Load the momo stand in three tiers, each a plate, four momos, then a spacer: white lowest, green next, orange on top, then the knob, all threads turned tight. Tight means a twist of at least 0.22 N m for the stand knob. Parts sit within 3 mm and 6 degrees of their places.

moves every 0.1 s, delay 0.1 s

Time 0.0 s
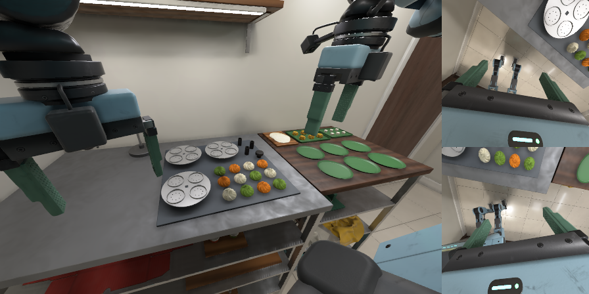C529 R551526318500600500581501559110e615494282 L460540289500600500581500558110e411503232 E464530

hold
B501501497
B502504490
B505508480
B508512469
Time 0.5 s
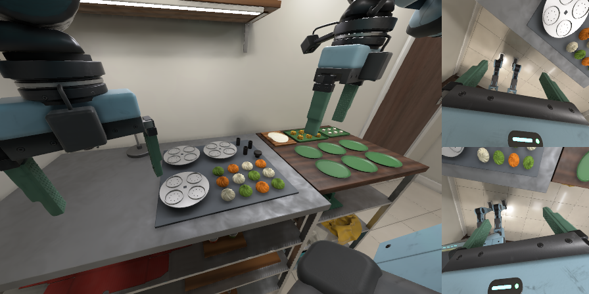C529 R551526318499600500581501559110e614494282 L460540289499600500581500558110e411503231 E464530

B511515459
B513519450
B515522443
B516524436
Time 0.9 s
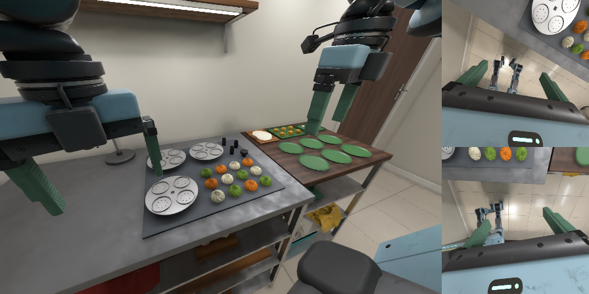C529 R551526318499600500581501559110e614494284 L460540289499600500581500558110e412503230 E464530

B518526430
B520527426
B521528422
B522529420
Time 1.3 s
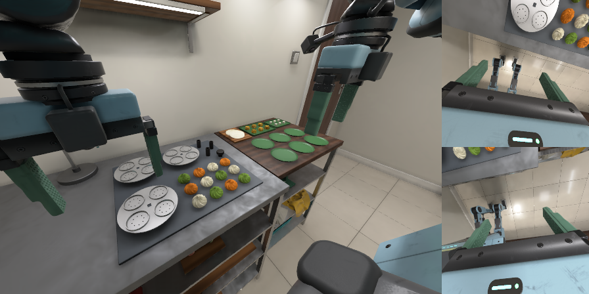C529 R551526318499600500581501559110e614494285 L460540289499600500581500558110e412503229 E464530

B522530420
B521529421
B520528423
B519527427
